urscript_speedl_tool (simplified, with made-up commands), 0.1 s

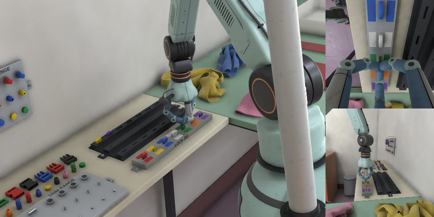R 5 815 1464, 0 100 0, -40 -1 92, 0, tips 0 -8 133, 7 4 133, -7 4 133. Base. Camera 855, -3 46 89, 100 7 0

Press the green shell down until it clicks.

speedl(in_tool([0.000, 0.001, 0.017, 0.00, 0.00, 0.00]), a=5)
rq_move(255)
set_thumb([0.000, 0.065, -0.054])
set_index([-0.082, -0.047, -0.089])
set_middle([0.080, -0.045, -0.084])
set_base([0.000, 0.000, 0.00])
